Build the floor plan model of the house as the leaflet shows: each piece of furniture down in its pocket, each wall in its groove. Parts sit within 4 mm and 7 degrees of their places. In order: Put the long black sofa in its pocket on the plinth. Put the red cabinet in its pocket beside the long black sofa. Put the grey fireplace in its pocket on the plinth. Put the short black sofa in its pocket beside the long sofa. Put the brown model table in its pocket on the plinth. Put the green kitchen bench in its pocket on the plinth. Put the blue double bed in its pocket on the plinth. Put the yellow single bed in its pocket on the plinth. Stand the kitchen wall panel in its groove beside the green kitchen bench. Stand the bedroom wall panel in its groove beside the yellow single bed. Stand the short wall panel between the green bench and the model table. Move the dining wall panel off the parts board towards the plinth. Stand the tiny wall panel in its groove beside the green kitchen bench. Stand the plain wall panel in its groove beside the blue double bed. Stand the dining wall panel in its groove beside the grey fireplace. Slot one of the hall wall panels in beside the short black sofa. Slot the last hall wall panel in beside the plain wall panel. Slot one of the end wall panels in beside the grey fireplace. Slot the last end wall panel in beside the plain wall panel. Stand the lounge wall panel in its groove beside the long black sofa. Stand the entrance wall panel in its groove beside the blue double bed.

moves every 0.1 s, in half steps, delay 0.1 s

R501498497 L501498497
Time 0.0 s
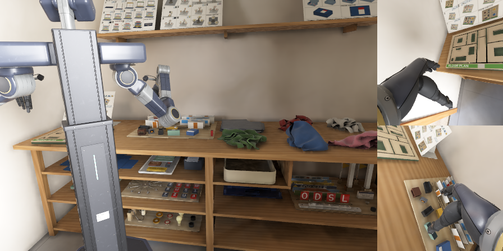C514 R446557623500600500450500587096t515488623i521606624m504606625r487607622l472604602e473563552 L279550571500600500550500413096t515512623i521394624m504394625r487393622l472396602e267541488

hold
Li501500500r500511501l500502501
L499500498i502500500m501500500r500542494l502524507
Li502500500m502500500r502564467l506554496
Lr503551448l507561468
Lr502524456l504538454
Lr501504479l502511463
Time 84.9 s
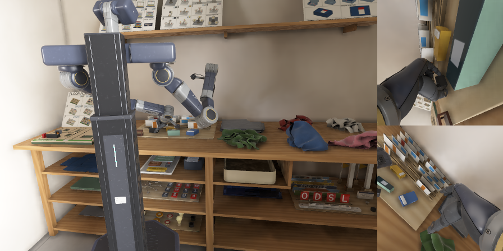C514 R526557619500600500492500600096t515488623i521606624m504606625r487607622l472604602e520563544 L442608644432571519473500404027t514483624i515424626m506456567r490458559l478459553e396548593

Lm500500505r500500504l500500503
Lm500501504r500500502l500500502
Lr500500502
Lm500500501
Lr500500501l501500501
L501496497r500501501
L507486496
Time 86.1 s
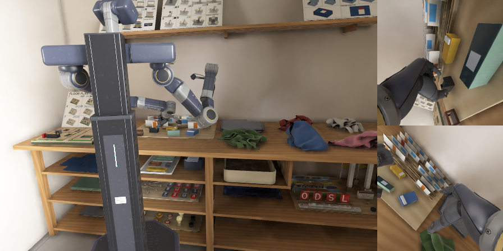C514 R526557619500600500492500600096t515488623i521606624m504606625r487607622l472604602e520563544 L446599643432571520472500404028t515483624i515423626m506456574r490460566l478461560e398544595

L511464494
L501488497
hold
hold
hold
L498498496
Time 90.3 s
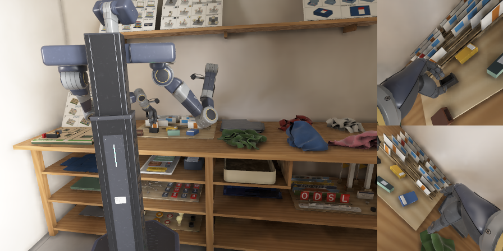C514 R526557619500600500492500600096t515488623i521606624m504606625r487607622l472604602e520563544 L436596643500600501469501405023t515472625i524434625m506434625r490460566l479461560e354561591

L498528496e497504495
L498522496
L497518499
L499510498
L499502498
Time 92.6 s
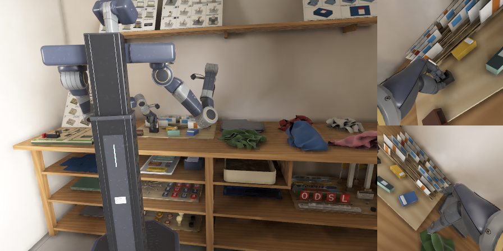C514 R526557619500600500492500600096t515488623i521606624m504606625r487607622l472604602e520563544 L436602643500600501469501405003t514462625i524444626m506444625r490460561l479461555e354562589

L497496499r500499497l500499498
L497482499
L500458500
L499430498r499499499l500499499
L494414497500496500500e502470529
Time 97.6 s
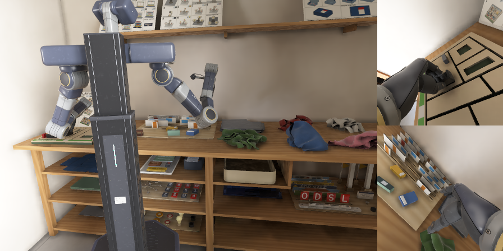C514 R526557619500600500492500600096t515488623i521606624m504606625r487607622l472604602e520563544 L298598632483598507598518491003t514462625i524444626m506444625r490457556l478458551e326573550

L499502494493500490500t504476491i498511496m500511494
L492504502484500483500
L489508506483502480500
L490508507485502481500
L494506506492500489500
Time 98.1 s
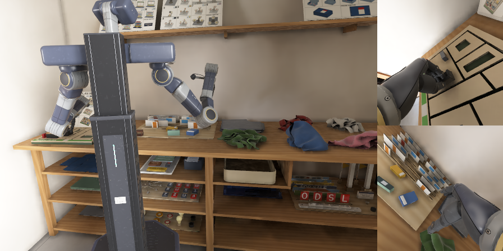C514 R526557619500600500492500600096t515488623i521606624m504606625r487607622l472604602e520563544 L297599632493600498599507489003t515462625i525444626m507443625r490457556l478458551e324570553

L496504502
hold
L498506501
hold
hold
L497500499
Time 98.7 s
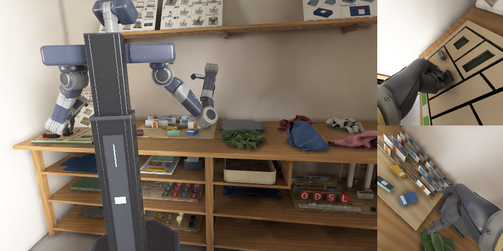C514 R526557619500600500492500600096t515488623i521606624m504606625r487607622l472604602e520563544 L297600633498600495599502489003t515462625i525444626m507444625r490457556l478458551e323569556

hold
hold
hold
L499500498
hold
hold
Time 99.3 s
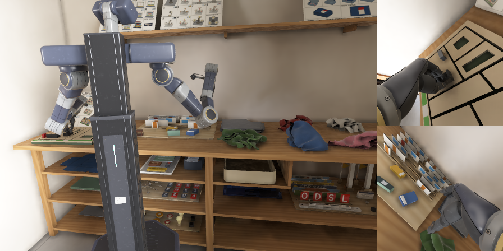C514 R526557619500600500492500600096t515488623i521606624m504606625r487607622l472604602e520563544 L297600633498600495599501489003t515462625i525444626m507444625r490457556l478458551e323569556

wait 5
Lt503480493i498509497m498510496
Lt501492498i499503499m499504498
Lt500501500i500499500m500499500
Lt500502500i500498500m501498500
Lt500503500i500497500m501497500
Lt500503500i500496500m501496500
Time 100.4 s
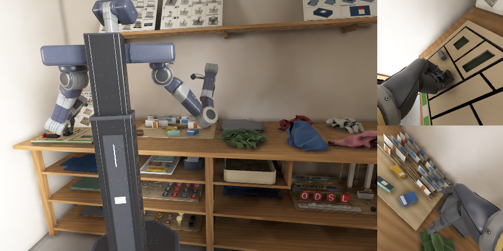C514 R526557619500600500492500600096t515488623i521606624m504606625r487607622l472604602e520563544 L297600633498600495599501489007t514465626i525443626m507442626r490457556l478458551e323569556

Lt501505499i500494500m500496500r500501502l500500502
Lt501503499i499494500m499498500r500502506l501502505
Lt500501499r500501505l501503506
Lr500501503l500501503
L501498497t500499500r500502503l500500502
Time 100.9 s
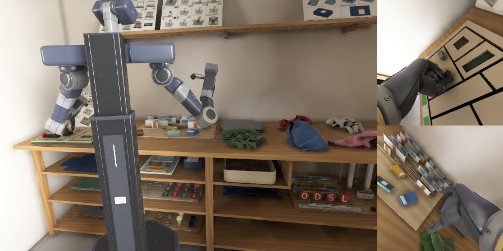C514 R526557619500600500492500600096t515488623i521606624m504606625r487607622l472604602e520563544 L297600633498600495599501489017t515469625i524436626m507438626r490459561l479460556e323569556

L499488498r500502503l500500502
L500476500t500503500i500498500m500497500r500501503
L504454503502506499500t500512500i500490500m500488500r500500502
L510436506502512499500t500519500i500484500m500482500l501500501
L530440523500520500500m500484500r500499501
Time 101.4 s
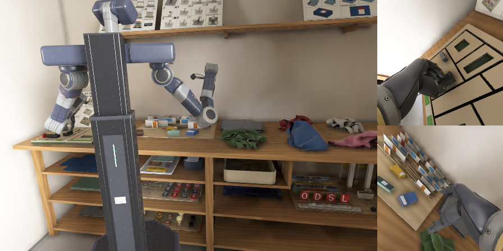C514 R526557619500600500492500600096t515488623i521606624m504606625r487607622l472604602e520563544 L297594633498600495599501487023t515472625i524433626m507434626r490461565l478460558e321568557

L556456543500528500500r500499501e490478537
L576474555500526500500l500501501e498480544
L583488558501524497500e510484549
L586494556501526497500e515488546
L586496552502530499500e517488541
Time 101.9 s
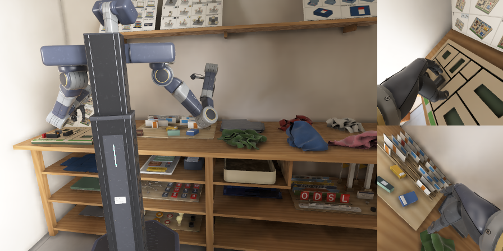C514 R526557619500600500492500600096t515488623i521606624m504606625r487607622l472604602e520563544 L313584645498600496594501465054t515487625i524419626m507418626r490460566l479461560e321562567

L589498548502532499500e520490537
L590500543502534499500e520492534
L594500536502536499500e520494530
L595498529504536498500e521494527
L593498518501536497500
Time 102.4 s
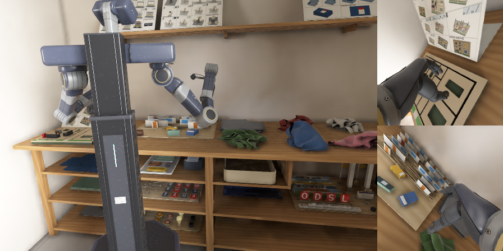C514 R526557619500600500492500600096t515488623i521606624m504606625r487607622l472604602e520563544 L339584658497600497578501438054t515488625i524419626m507418626r490460566l479461560e326560578

L592498508501534497500
L593498496503534496500
L595498486501536497500e515504508
L593498475502536499500e512504505
L592498465502536499500e514508501
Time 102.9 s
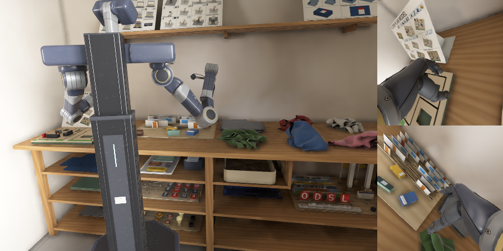C514 R526557619500600500492500600096t515488623i521606624m504606625r487607622l472604602e520563544 L365583660498600499553500415054t515488625i524419626m507418626r490460566l479461560e332560582

L590500457501536497500e515510499
L587500451501534497500
L585500443499532498500
L584498440499530498500
L580500437499526498500
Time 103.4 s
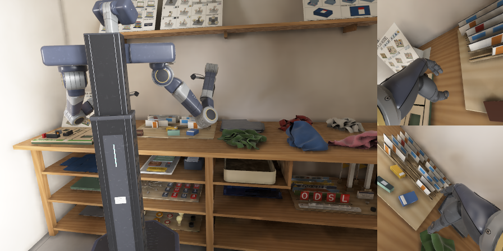C514 R526557619500600500492500600096t515488623i521606624m504606625r487607622l472604602e520563544 L391583648499600500521501402054t515488625i524419626m507418626r490460566l479461560e336563582

L579502436499522498500e523506506
L570508440499522498500e520504503
L558514447499524498500e514508497
L536512465499522498500
L515510485499516498500
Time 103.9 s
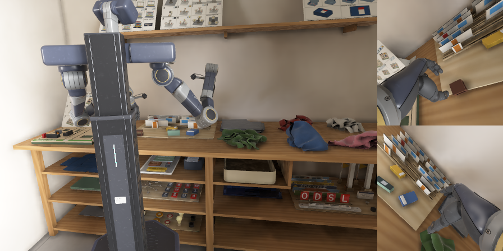C514 R526557619500600500492500600096t515488623i521606624m504606625r487607622l472604602e520563544 L413586630500600500496500400054t515488625i524419626m507418626r490460566l479461560e342566582

hold
L499502498
hold
hold
L500520496503500501500
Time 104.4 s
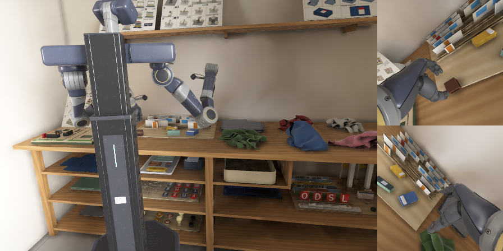C514 R526557619500600500492500600096t515488623i521606624m504606625r487607622l472604602e520563544 L414587630501600500491500400054t515488625i524419626m507418626r490460566l479461560e342566581

L499540494
L498546496
L497544499
L499536498e495506487
L499524498
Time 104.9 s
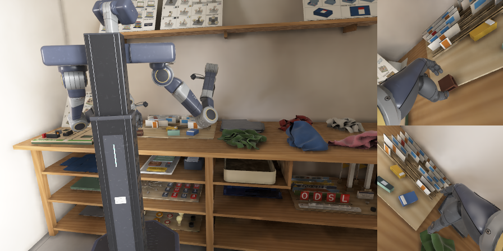C514 R526557619500600500492500600096t515488623i521606624m504606625r487607622l472604602e520563544 L414597629500600500491500400054t515488625i524419626m507418626r490460566l479461560e341570575

L497516499
L496516497
hold
L499502498
hold
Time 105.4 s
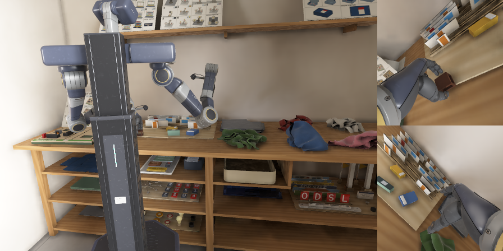C514 R526557619500600500492500600096t515488623i521606624m504606625r487607622l472604602e520563544 L414602629500600501491501400054t515488625i524419626m507418626r490460566l479461560e340571573

Lt500494500i500505500m500506500
hold
Li500505500m500506500
Lt500495500i500506500m500506500
Li500506500m500506500
Lt500496500i500506500m500506500
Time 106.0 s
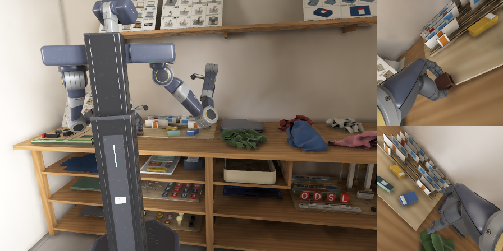C514 R526557619500600500492500600096t515488623i521606624m504606625r487607622l472604602e520563544 L414602629500600501491501400039t515481625i524427626m507427626r490460566l479461560e340571573

Lt500500499i500502500m500501500
Lt501491498i500504499m500504498r500500499l500500499
Lt501482496i499507498m499507497r500500497l501500497
Lt502476494i499511497m499510496
Lt502478495r500500497l501499497
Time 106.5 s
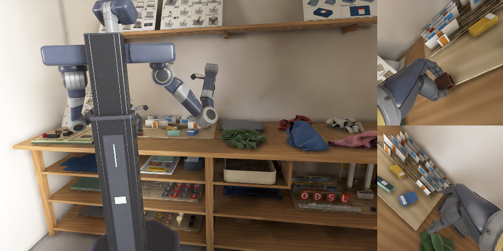C514 R526557619500600500492500600096t515488623i521606624m504606625r487607622l472604602e520563544 L414602629500600501491501400035t515480624i524429625m506429625r490460564l479461558e340571573

Lt502478495i499511497m500510497r500500497l501499497
hold
Lr500500497l500500498
hold
L499490498r500499497l500500498
L499476498
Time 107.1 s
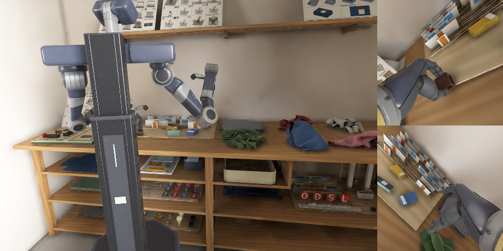C514 R526557619500600500492500600096t515488623i521606624m504606625r487607622l472604602e520563544 L414602629500600501491501400034t515479624i524429625m506430625r490460560l479460554e340571573

L499454498
L497430499r499499498l500499499
L487420500501492502500e506472545
L466424504501480502500
L441442513501474502500r500498499l500499499
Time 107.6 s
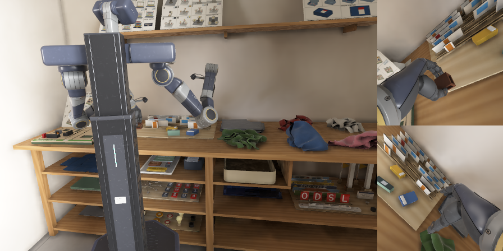C514 R526557619500600500492500600096t515488623i521606624m504606625r487607622l472604602e520563544 L413587629500600501493501400034t515479624i524429625m506430625r490458557l478459552e342567580

L417468519501476502500
L401486523502476504500e459500474
L399494522504472503500e459502470
L399498522504470503500e466504470
L399500524503470505500e472502472
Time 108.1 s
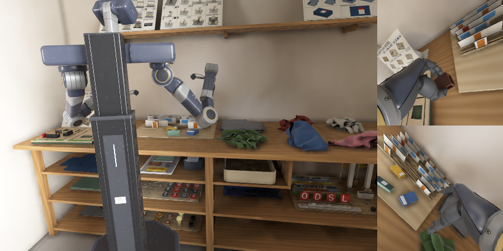C514 R526557619500600500492500600096t515488623i521606624m504606625r487607622l472604602e520563544 L390579635498600503518503402034t515479624i524429625m506430625r490457556l478458551e334565577

L399500524501468506500e474498477
L400498521502468504500e475498479
L400498521502468504500e477498483
L399498524503468505500e480494488
L399498524503470505500e479490491
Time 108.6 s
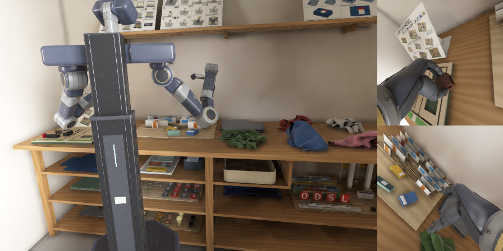C514 R526557619500600500492500600096t515488623i521606624m504606625r487607622l472604602e520563544 L363579642493600503547506412034t515479624i524429625m506430625r490457556l478458551e327565570

L399498524502470504500
L399498524500468504500
L401498523500468504500
L401498523503468505500e481480508
L399498524503468505500
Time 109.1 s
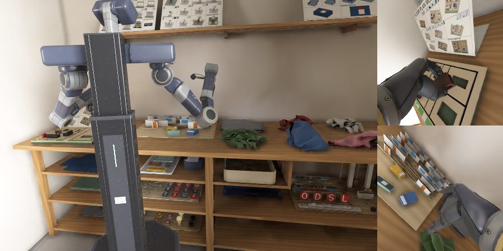C514 R526557619500600500492500600096t515488623i521606624m504606625r487607622l472604602e520563544 L334579649489599500571508430034t515479624i524429625m506430625r490457556l478458551e322563569

L399498524500470504500
L402498525500470504500
L402498525500470504500e486468525
L402498525500468504500e486464530
L401498523500470504500e490464532
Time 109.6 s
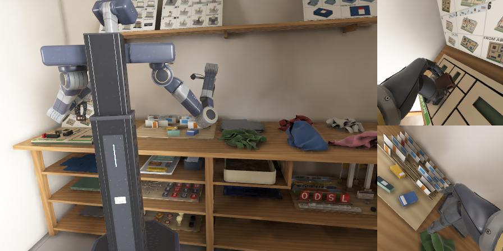C514 R526557619500600500492500600096t515488623i521606624m504606625r487607622l472604602e520563544 L303578658485599496589512457034t515479624i524430625m506429625r490457556l478458551e317553576

L401500523500474504500e494462532
L406502523500476504500e498460535
L415508523500476504500e505458540
L439512517500480504500
L470512507499486503500
